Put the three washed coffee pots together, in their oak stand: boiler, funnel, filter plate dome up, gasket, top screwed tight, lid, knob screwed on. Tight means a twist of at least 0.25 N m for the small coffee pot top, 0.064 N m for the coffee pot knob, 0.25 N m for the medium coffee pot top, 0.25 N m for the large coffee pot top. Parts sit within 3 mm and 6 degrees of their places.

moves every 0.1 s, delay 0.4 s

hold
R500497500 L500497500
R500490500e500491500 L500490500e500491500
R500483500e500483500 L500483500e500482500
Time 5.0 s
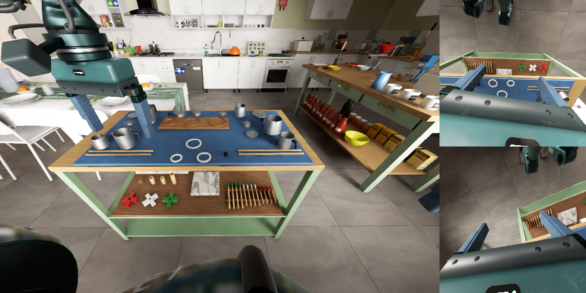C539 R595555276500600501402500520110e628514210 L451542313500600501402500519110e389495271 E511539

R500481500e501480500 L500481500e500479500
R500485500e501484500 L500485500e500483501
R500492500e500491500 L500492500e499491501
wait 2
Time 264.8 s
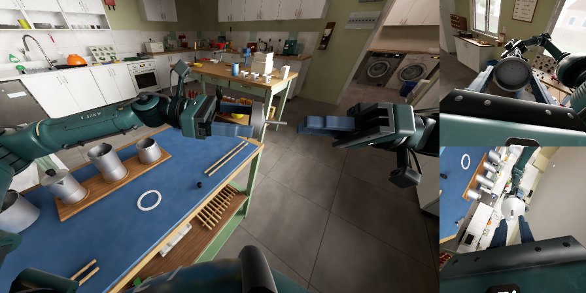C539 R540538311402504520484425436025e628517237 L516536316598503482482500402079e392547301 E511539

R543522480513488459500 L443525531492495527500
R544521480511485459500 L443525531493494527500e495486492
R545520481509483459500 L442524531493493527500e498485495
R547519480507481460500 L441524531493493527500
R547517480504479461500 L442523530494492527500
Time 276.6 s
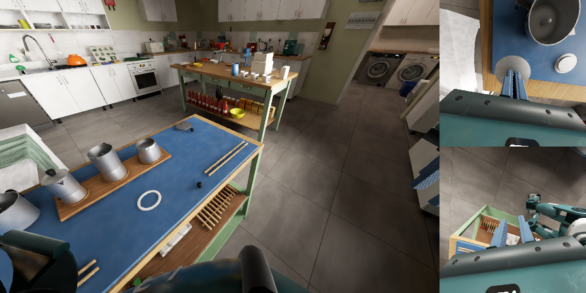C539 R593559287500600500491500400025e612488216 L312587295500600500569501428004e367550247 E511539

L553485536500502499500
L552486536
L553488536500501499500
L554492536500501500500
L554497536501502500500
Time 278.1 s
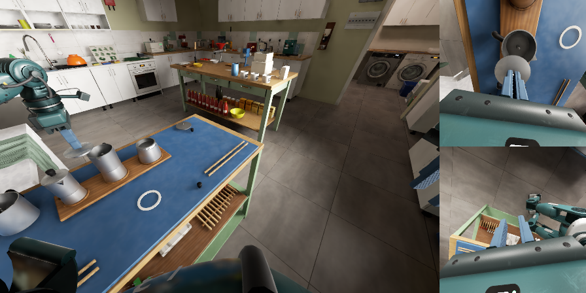C539 R593559287500600500491500400025e612488216 L385577344500600500565500424004e372538273 E511539

hold
L504500503
L509501507
L515501511
L519502513e507491513
L515501510e505493509
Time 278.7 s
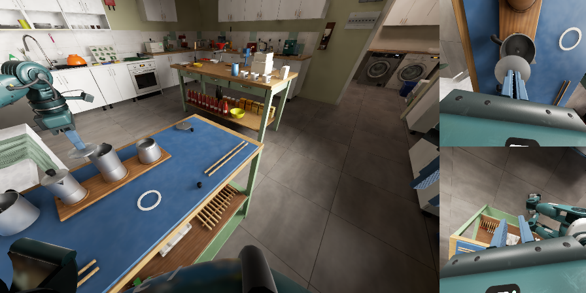C539 R593559287500600500491500400025e612488216 L386577345500600500564500423004e373538273 E511539

L509500506
L504504503
R500500500 L501507501
L500510500
L500510499
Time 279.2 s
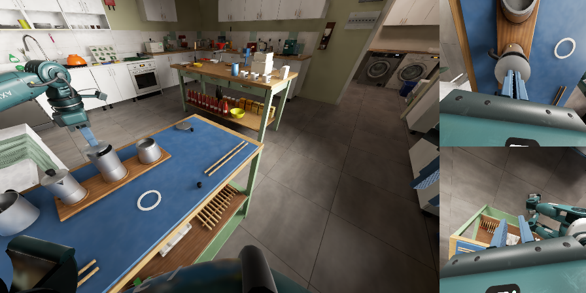C539 R593559287500600500491500400025e612488216 L393578350500600500564500423004e375535278 E511539

L500506500
hold
hold
hold
L500501500500500500513
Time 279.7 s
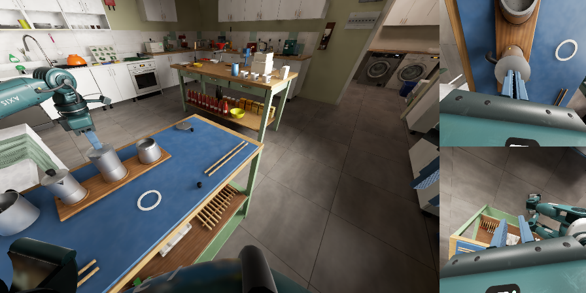C539 R593559287500600500491500400025e612488216 L394582350500600500564500423004e375536279 E511539

hold
hold
hold
L500496500
L500488500
L505483500500499500500
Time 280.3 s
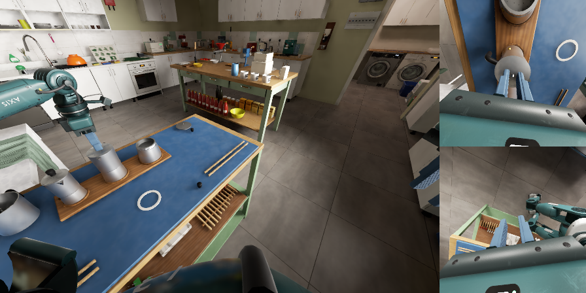C539 R593559287500600500491500400025e612488216 L394582351500600500564500423017e375536279 E511539

L511481499500498500500
L523486497500495500518
L538495495500492500500
L550506493500491500500
L557517492500489500500
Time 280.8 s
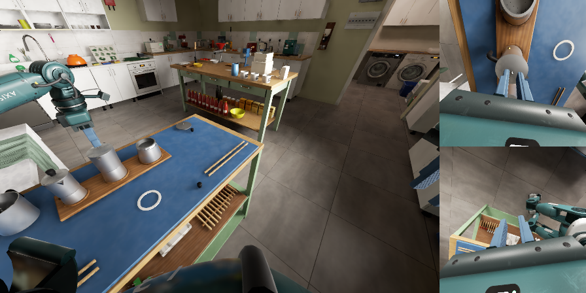C539 R593559287500600500491500400025e612488216 L396576350500600500565500424017e376535279 E511539

L559525491500488500500e510496516
L560528491500488500500
L560528492501489499500
L559529492500489499500
L559529492500488499500
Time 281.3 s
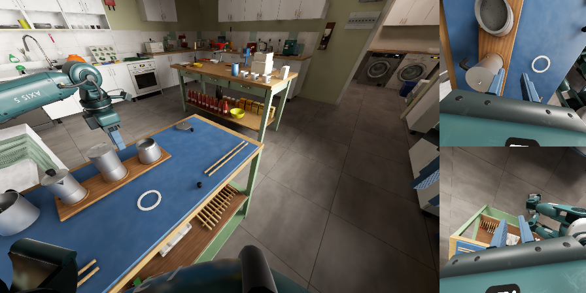C539 R593559287500600500491500400025e612488216 L419579347500600500576500435035e378534284 E511539

L559529492500488500500e531500532
L559529492500488500500e535500532
L559529492501488500500
L554526493501489499500
L544521494500491499500
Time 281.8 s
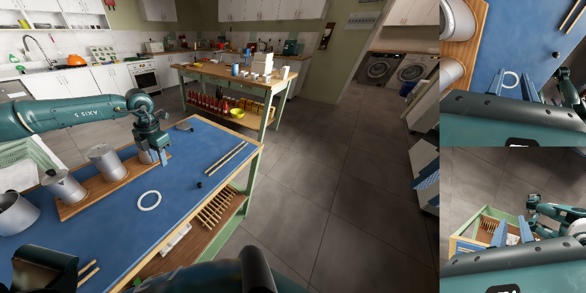C539 R593559287500600500491500400025e612488216 L451595342500600500588500453035e388534297 E511539

L531515496500494499500
L519509498501497499500
L509504499501498500500
L503501500500499500500
hold
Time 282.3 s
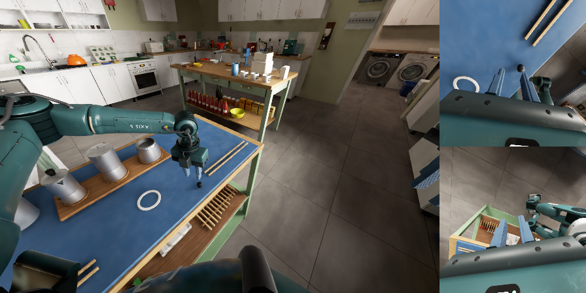C539 R593558287500600500491500400025e612488216 L478608338500600500595500470035e408536312 E511539

hold
L500500500
hold
hold
L500506499
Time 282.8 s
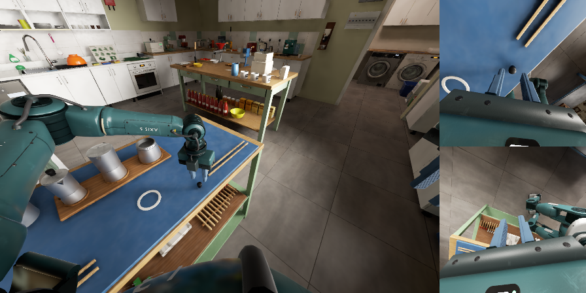C539 R593558287500600500491500400025e612488216 L481609338500600500596500473035e412537314 E511539

L499512498
L499516498
L499517499
L500514500
L500510500
hold
L500501500
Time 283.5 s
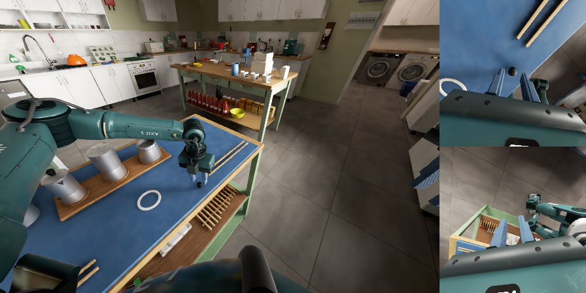C539 R593558287500600500491500400025e612488216 L481614337500600500596500473035e412539315 E511539

L500500500500500500466
hold
hold
hold
hold
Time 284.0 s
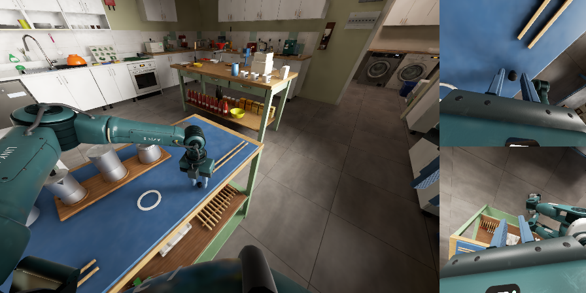C539 R593558287500600500491500400025e612488216 L481618337500600500596500473035e413541315 E511539

hold
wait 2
L497493501500498500500
L491485502500494500500
L477478503500484500500e479487489
L463474505500473500500e469485482
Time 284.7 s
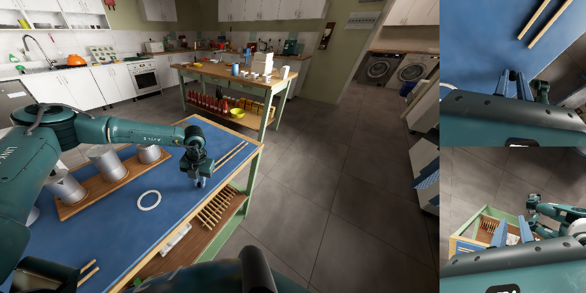C539 R593558287500600500491500400025e612488216 L481618337500600500596500473018e413541315 E511539

L450471507500464500500e462488475
L443470509500458500500e459489469
L441469509500456501500
L439468509500455501500
L440468509500456501500
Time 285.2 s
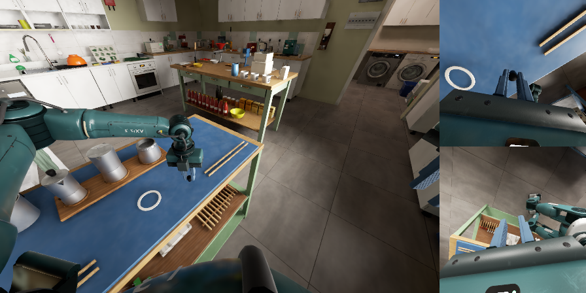C539 R593559287500600500491500400025e612488216 L469608339500600500600500502018e405537311 E511539

L440469509500457501500
L440468509500456501500
L439468510500455501500
L440470510500456501500
L442472509500457501500
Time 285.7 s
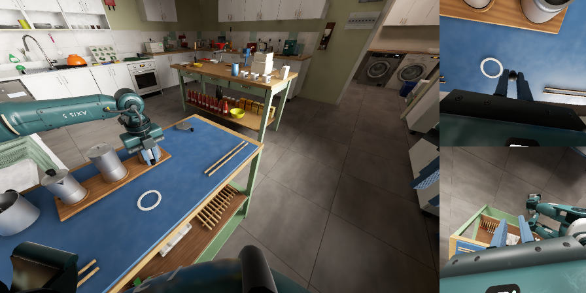C539 R593559287500600500491500400025e612489216 L438592344500600500568499574018e385533293 E511539

L448480508500462501500
L457490507500469501500e497499494
L471499505500479501500e498497495
L484503503500488501500
L494503501
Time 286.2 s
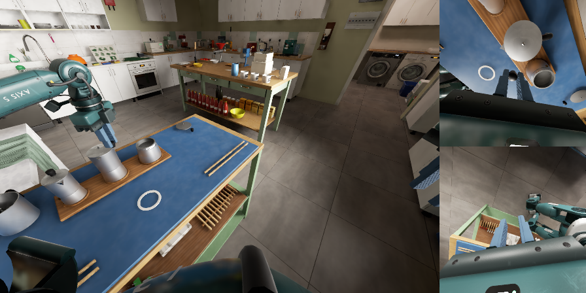C539 R593559287500600500491500400025e612489216 L404575349500600500487500599018e376534281 E511539

hold
hold
L500500501
hold
hold
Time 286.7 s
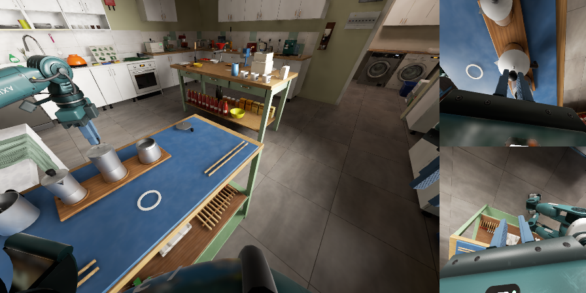C539 R593559287500600500491500400025e612489216 L395575350499600500466500594018e376533279 E511539

hold
L497501500
L494503499
L495505499
L498507500
L499509500
L499510500
L500507500
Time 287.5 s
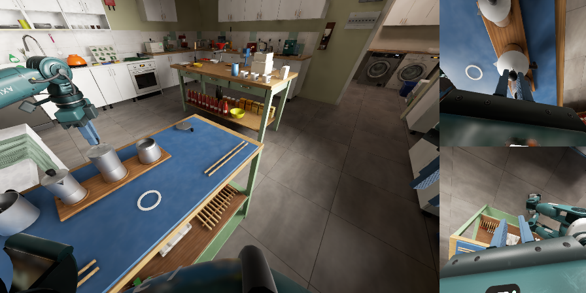C539 R593559287500600500491500400025e612488216 L394576350499600500467500594018e376534279 E511539

hold
hold
L500503500500524500500
L500504500499547500500
L500504500499558500500
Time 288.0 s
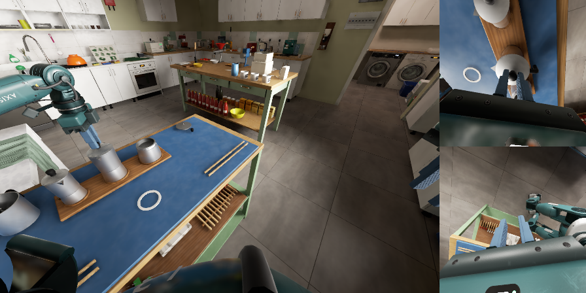C539 R593559287500600500491500400025e612488216 L393580351499600500467500594018e375535279 E511539

L500504499499559499500
L500504499499559499500
L500504499498559500500
L500504499498559500500e500499499
L500504499498559500500e500498499
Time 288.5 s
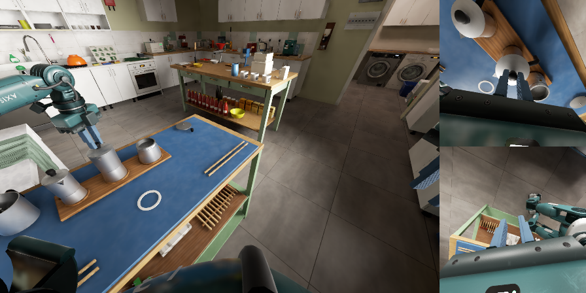C539 R593559287500600500491500400025e612489216 L393580351499600500519500598018e375535279 E511539

L500504499499560500500e500499500
L499504499498559500500
L499504499498559500500
L499504499498559500500
L499504499499559500500
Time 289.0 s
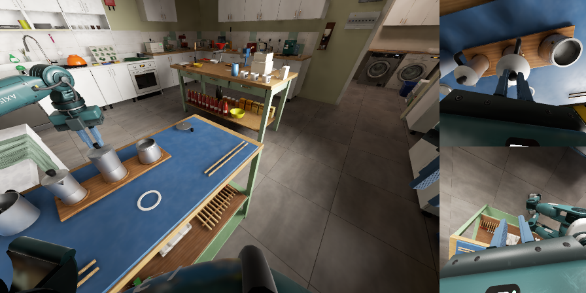C539 R593559287500600500491500400025e612489216 L393580351499600501595500530018e375535278 E511539

L499504500499559500500
L499504500499558500500e500498499
L499504500498558500500
L499504500498559500500
L499504500499559500500
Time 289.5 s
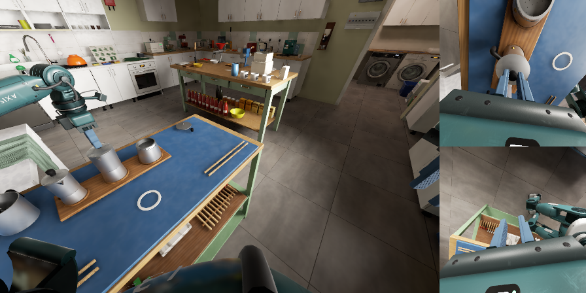C539 R593559287500600500491500400025e612489216 L393580351499600501572501430018e375536279 E511539

L499504500499559500500
L499504500499559500500
L499504500499559500500
L499504500499558500500e500498499
L500504500499559500500
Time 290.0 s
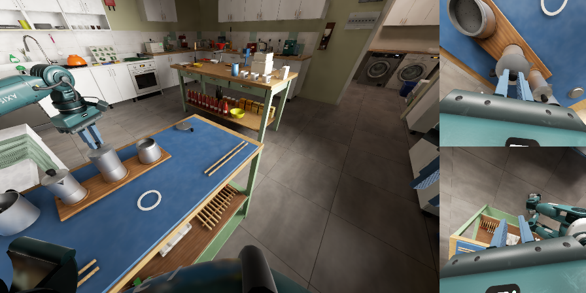C539 R593559287500600500491500400025e612488216 L393580351500600501474500403018e375536279 E511539

L500504500499555500500
L500504500499535500500
L500504500499514500500
hold
hold
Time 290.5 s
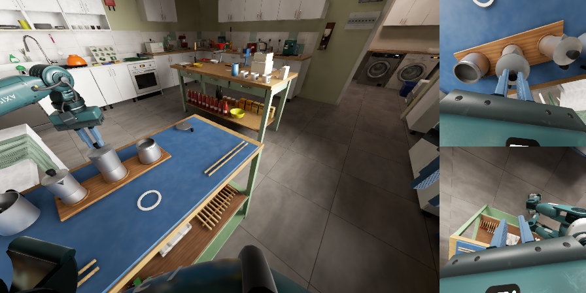C539 R593559287500600500491500400025e612489216 L393580351500600501403500476018e375535278 E511539

L500501501500500500500
hold
hold
L500501500
L500500500
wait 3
L500501500500496500510
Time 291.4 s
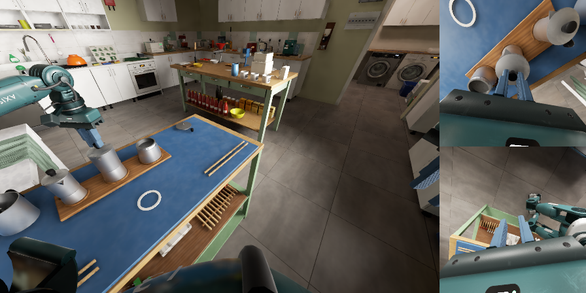C539 R593559287500600500491500400025e612488216 L393580350500600501400500507018e375536278 E511539

L500502500500476501509
L500503500500454501500
L500502500500443500500
L500501500500440500500
L500500500501439500500
L500499501501440501500
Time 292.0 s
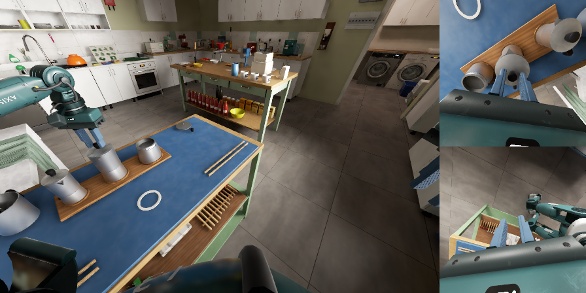C539 R593559287500600500491500400025e612488216 L393581350499600500401499483028e375536278 E511539

L499500500501440501500e500498499
L500500500501441500500
L500500500501440500500
L500500500500441500500
L500500500501440500500
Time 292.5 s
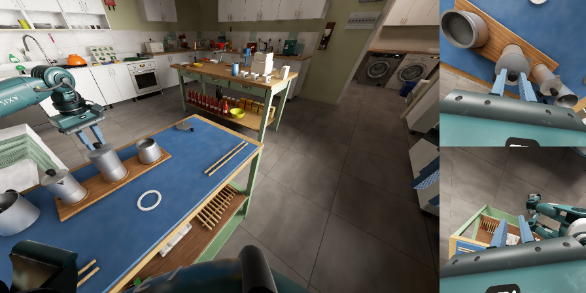C539 R593559287500600500491500400025e612488216 L393581351499600500480500402027e375536279 E511539

L500499500501439501500e500497499
L500500499501440501500
L500499500501440500500
L500500500501440500500
L500500500500440500500
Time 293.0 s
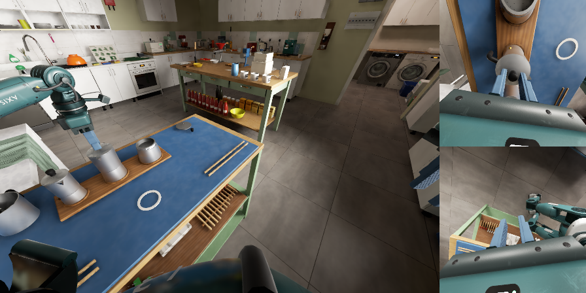C539 R593559287500600500491500400025e612488216 L393581350500600500571501430027e375536279 E511539

L500500500500440501500
L500500500501440501500e500498499
L500500500501440501500
L500499500501440500500
L500500500501440500500
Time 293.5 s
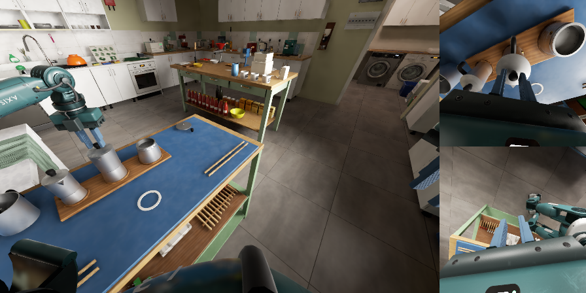C539 R593559287500600500491500400025e612489216 L393581350500600500595500531027e375536278 E511539

L500500500501440500500
L500500500500440500500e501497501
L500499500500440500500
L500499500501440501500
L500500500501444501473
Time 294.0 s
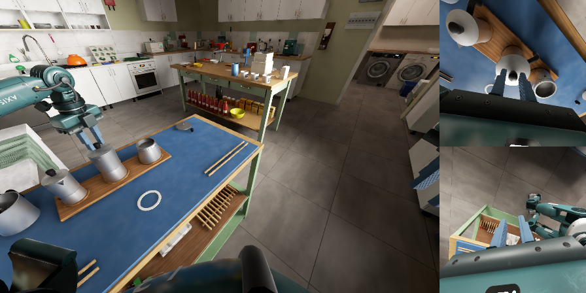C539 R593559287500600500491500400025e612489216 L393581350499600500504500600027e375536278 E511539

L500500500500461500500
hold
L500501500500517500500
L500502500500545500500
L500503500499558499500
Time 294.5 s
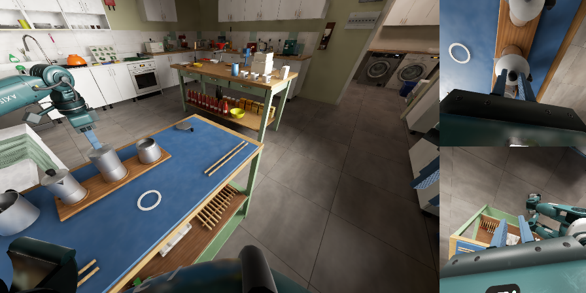C539 R593558287500600500491500400025e612488216 L393580350499600500419499559019e375536279 E511539

L500503500499561499500e500498499
L500503500499561500500
L500503500499562500500
L500503499498562500500
L500503499498562500500
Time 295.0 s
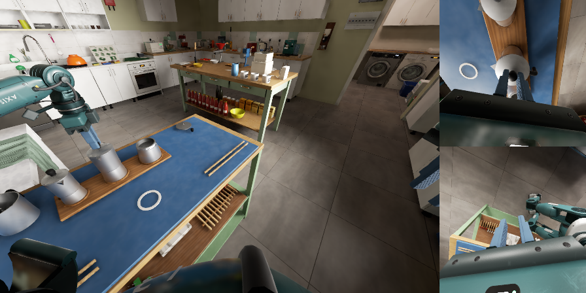C539 R593559287500600500491500400025e612488216 L393580351500600500467500594018e375536279 E511539

L500503499498561500500
L499503499499561500500e500499500
L499503499499561500500
L499503499498562500500
L499503499498562500500
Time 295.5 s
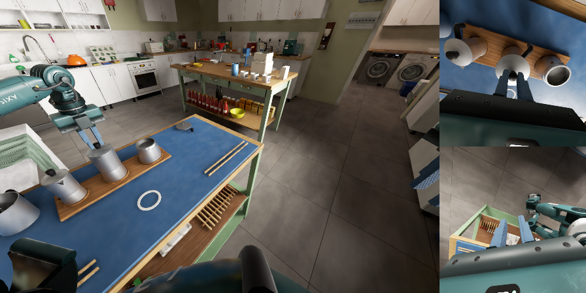C539 R593559287500600500491500400025e612488216 L393580351499600501578500563018e375536279 E511539

L499503499498561500500
L499503499499562500500e500498499
L499503499499561500500
L499503499499561500500
L499503499498561500500
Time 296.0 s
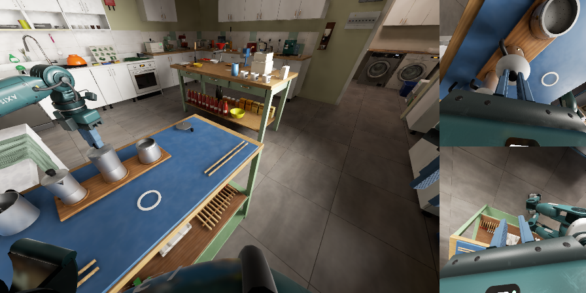C539 R593559287500600500491500400025e612488216 L393580351499600501590501457018e375536279 E511539

L499503500498560500500
L498503500498561500500
L498503500499561500500
L499503500499561500500e500498499
L499503500499561500500
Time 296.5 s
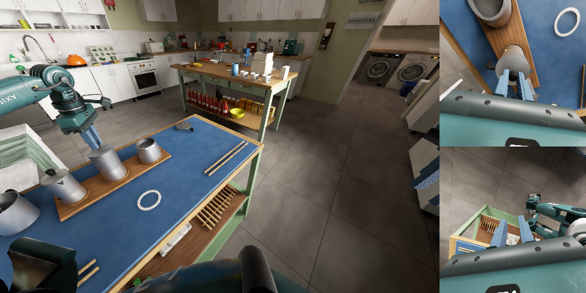C539 R593558287500600500491500400025e612488216 L393580351500600501513501401018e375536278 E511539

L499503500499562500500
L499503500499561500500
L499503500499557500500
L499503500499536500500
hold
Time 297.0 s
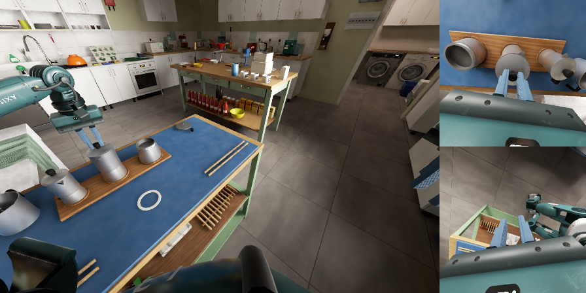C539 R593558287500600500491500400025e612488216 L393580351500600501416500445018e375536278 E511539

hold
hold
L500500500500500500500
hold
hold
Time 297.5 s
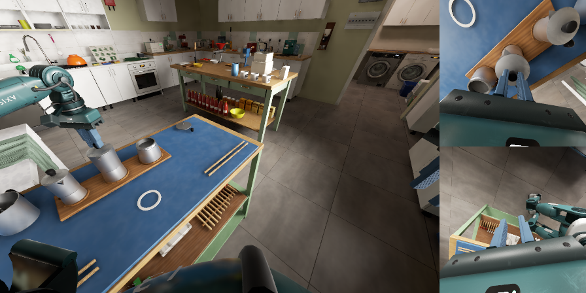C539 R593559287500600500491500400025e612488216 L393580351500600501400500507018e375536278 E511539

hold
L500502501500476501510
L500503501500451501509
L499503500500441501500
L500500500501441500500
L500499500501440500500
L500500500501440500500
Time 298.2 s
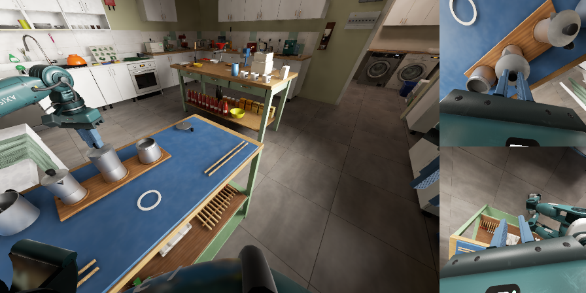C539 R593558287500600500491500400025e612488216 L393580350500600501400500494019e375536278 E511539

L500500500500440500500e501497501
L500500500500440500500
L500499500501440501500
L500500500501440501500
L500500500501440501500
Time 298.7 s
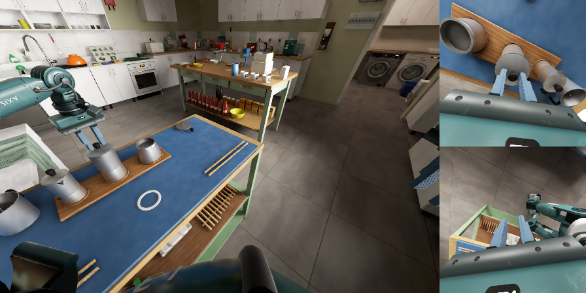C539 R593558287500600500491500400025e612489216 L393581351499600500469500405027e375537279 E511539

L500500500501441500500
L500499500501439500500e500497499
L500500500501440500500
L500499500501440501500
L500500500500441501500
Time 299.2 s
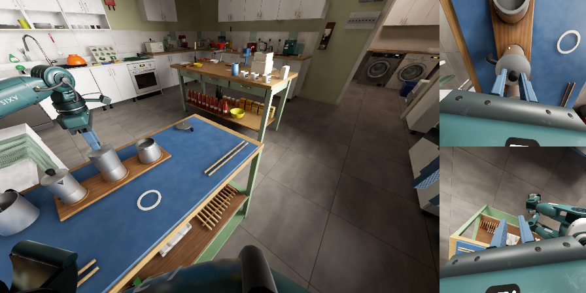C539 R593558287500600500491500400025e612488216 L393581351499600500571501430027e375537279 E511539

L500500500501440500500
L500500500501439500500
L500500500501440500500
L500499500500440501500e501497501
L500500500500440501500
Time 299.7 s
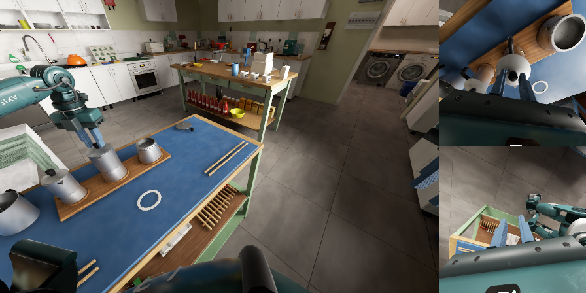C539 R593558287500600500491500400025e612488216 L393580351499600500598501520027e375536279 E511539

L500499500501440500500
L500500500501440500500
L500500500501441500500
L500500500500441501500e501497501
L500500500500443500473
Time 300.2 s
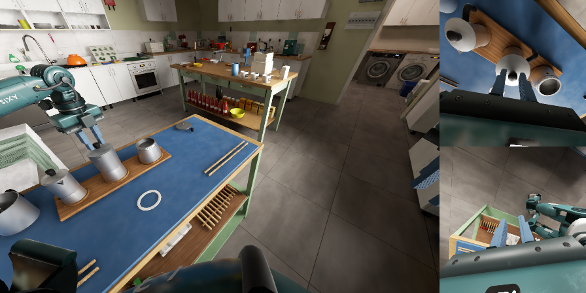C539 R593558287500600500491500400025e612488216 L393580351499600500515500599027e375536279 E511539

L500499500501460500500
hold
L500501500500517500500
L500502500499545500500
L500503500499558500500
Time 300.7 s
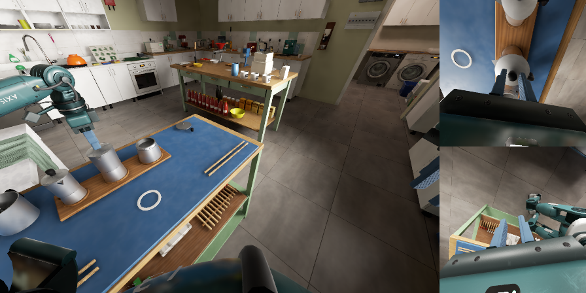C539 R593558287500600500491500400025e612488216 L393580351499600500427500568022e375536279 E511539

L500503500499562500500
L500504500499561500500
L500504500499562500500e500498499
L500504500498562500500
L500503500498561500500
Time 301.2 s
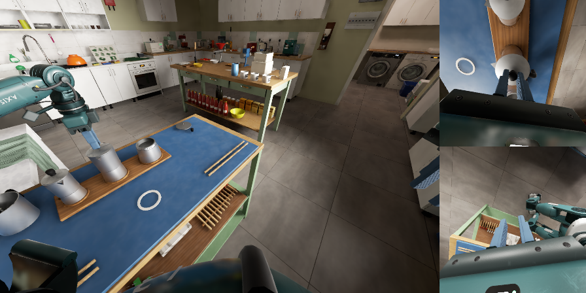C539 R593558287500600500491500400025e612488216 L393580351499600500457499590018e375536279 E511539

L500503500499562499500
L500503500499561499500
L500503500499562500500
L500503500499562500500
L500503500498562500500e501498501
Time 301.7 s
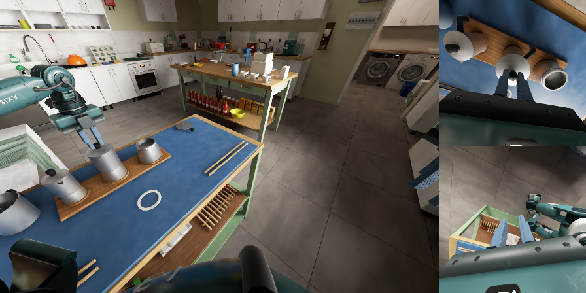C539 R593559287500600500491500400025e612488216 L393580351499600500562501578018e375536279 E511539

L500503500498561500500
L500503500499561500500
L500503500499561499500
L500503500499562499500
L500503500499562500500
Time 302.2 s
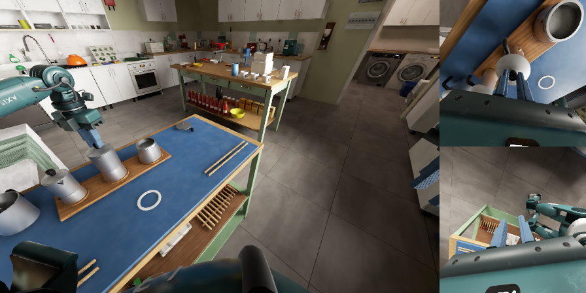C539 R593558287500600500491500400025e612488216 L393580351499600500598501479018e375537279 E511539

L500503500499562500500e500498499
L500503500499561500500
L500503500498561500500
L500503500498562500500
L500503500498562500500
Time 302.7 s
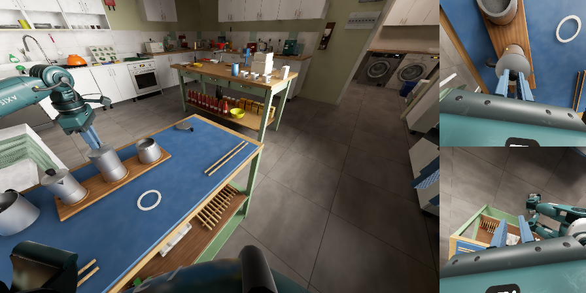C539 R593558287500600500491500400025e612488216 L393580351499600501524501403018e375537279 E511539

L500503500499561499500
L500503500499561499500e500498499
L500503500499558500500
L500503500499537500500
L500503500499514500500
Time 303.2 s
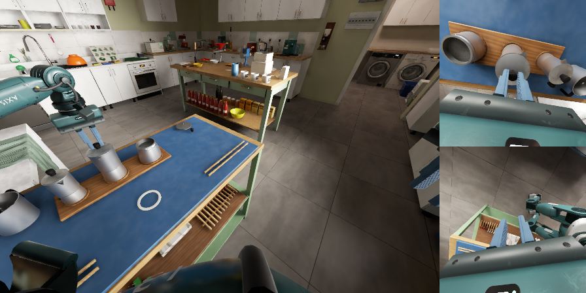C539 R593559287500600500491500400025e612488216 L393580351499600501423500436018e375537279 E511539

hold
hold
L500500500500500500500
hold
hold
